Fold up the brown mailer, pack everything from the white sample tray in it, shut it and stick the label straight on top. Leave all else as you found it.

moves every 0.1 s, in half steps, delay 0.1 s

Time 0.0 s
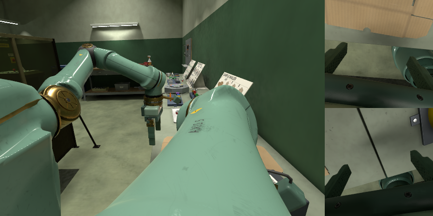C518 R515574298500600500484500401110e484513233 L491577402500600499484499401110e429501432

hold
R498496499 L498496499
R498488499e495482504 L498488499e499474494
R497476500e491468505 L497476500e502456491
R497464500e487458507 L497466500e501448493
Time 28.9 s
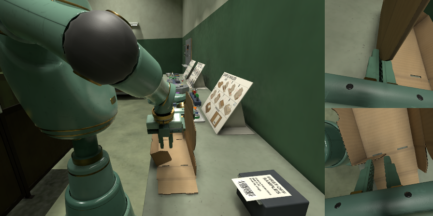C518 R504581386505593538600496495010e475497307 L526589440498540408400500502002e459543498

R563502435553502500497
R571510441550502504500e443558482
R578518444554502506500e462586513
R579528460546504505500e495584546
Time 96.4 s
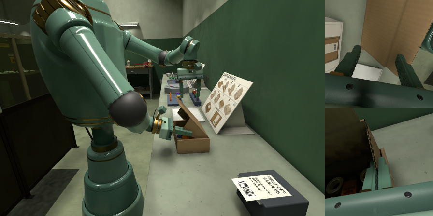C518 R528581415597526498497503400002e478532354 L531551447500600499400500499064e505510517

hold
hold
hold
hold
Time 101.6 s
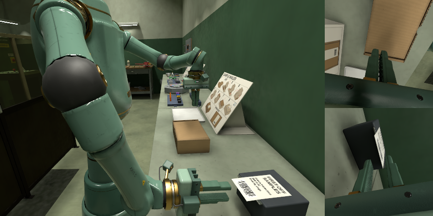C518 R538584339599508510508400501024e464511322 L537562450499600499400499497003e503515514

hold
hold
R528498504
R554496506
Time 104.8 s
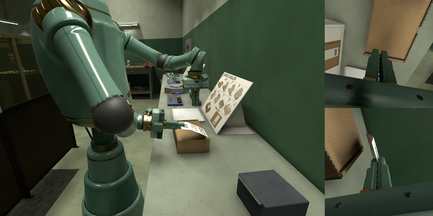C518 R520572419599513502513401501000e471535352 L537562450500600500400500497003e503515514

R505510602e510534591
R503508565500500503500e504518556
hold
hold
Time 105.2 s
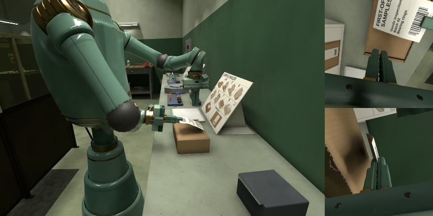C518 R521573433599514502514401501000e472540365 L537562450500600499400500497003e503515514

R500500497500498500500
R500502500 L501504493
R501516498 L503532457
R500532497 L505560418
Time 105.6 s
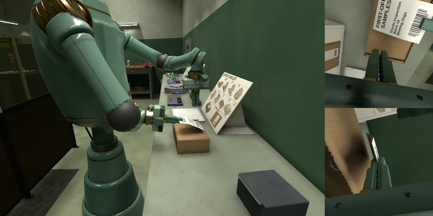C518 R521575433599514503514401501000e472540365 L538565446500600499400500497003e502516510

R495536496 L504572420
R490532497 L503574444
R489528501 L501570473
R492522501 L499564492
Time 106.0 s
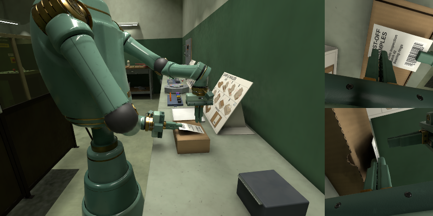C518 R520581432599514503514401501000e470541366 L538579434499600500400499497003e500519496

R496514499 L500548500
L500532500
L500516500
hold
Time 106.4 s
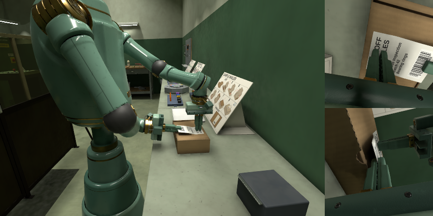C518 R519584432599514503514401501000e469542367 L538586433500600500400500497003e497522493

hold
R499494502500500500510
R499492502
R499494502
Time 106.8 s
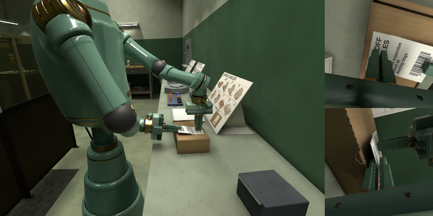C518 R519583432599514503514401501010e469542367 L538586433500600500400500497003e497522493

R498498499
R484498498
R466496499e486508495
R463494499e485508496
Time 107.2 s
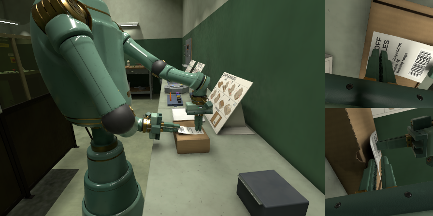C518 R515582432599514503514401501010e467543366 L538586433500600500400500497003e497522493

R471494492500500500503e485504491
R477488467e487496467
R484482439500500500509e492486441 L497510500502500501513
R492476418e496472424 L492492501
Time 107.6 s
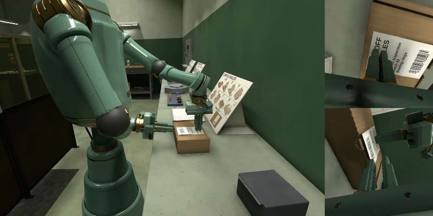C518 R509580428599514503514401501022e465543363 L538586433500600500400500497003e497522493

R502470406501500498512e498460415 L479476501500500500514
R503466398e497450409 L443476499
R502464393501502498511e494440407 L412490500
R500462389e488432407 L433504499
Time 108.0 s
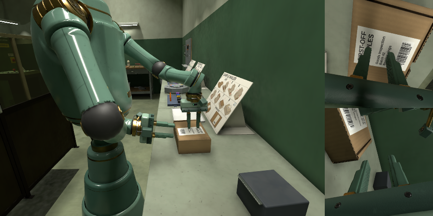C518 R510573405599514503514401500045e464532340 L528583433501600500400501498028e496525499

R504462394e485428415 L473514499
R503476434498500499500 L497526500
R503492477 L499532502
L498522503
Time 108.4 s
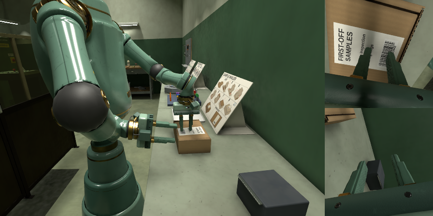C518 R510568390599514503514401501045e462522328 L524587433500600500400500497028e494527499

L498516503500500500500
L499514502501500493500
L499514502501500486500
L498514503501500488500
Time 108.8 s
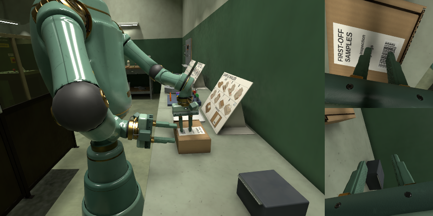C518 R510568390599514503514401501045e462522328 L524587433506600500400506497028e493528500

hold
hold
hold
R500500500
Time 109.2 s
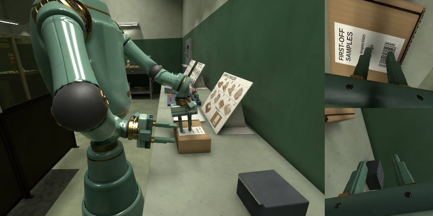C518 R510568390599514503514401501045e462522328 L524587433509600500400509497028e493528501

hold
L499494502
L499454502
L501422508500500500504
L502422524500500503500
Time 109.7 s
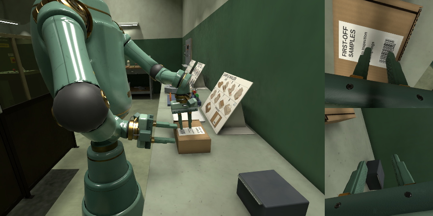C518 R510568390599514503514401501045e462522328 L524578433509600500400509498032e495526502

L502438550501500506505
L503446581499500507500
L504454606499500507504
L503466621501500508500
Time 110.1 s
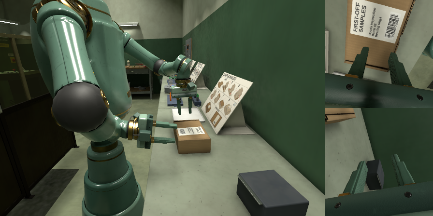C518 R510568390599514503514401501045e462522328 L525568446505600499400505497041e498522512

L503476626501500508503e480482608
L504484629e466486606
L501492600501500506500
L499496550
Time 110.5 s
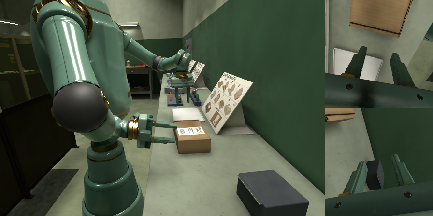C518 R510568390599514503514401501045e462522328 L525563472501600499400501497044e494518535

L500498513
L500498500
hold
hold
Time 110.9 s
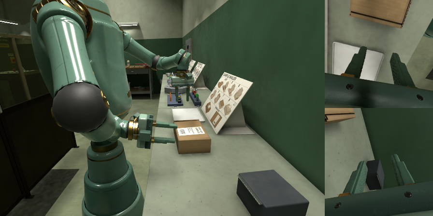C518 R510568390599514503514401501045e462522328 L525563475500600500400500498044e492517540

hold
hold
hold
hold
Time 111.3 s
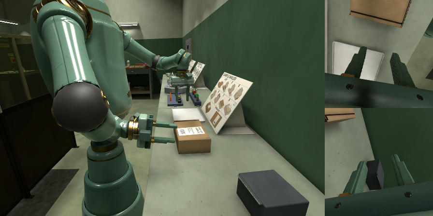C518 R510568390599514503514401501045e462522328 L525563476500600500400500498044e492517540

hold
hold
hold
hold
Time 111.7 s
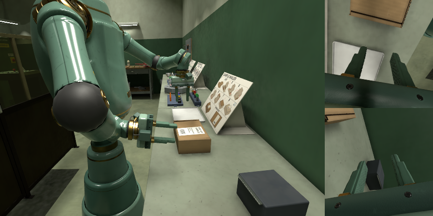C518 R510568390599514503514401501045e462522328 L525563476500600500400500498044e492517540

hold
hold
hold
hold
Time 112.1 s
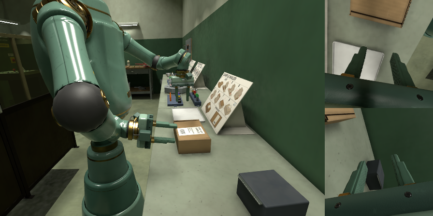C518 R510568390599514503514401501045e462522328 L525563476500600500400500498044e492517540

done
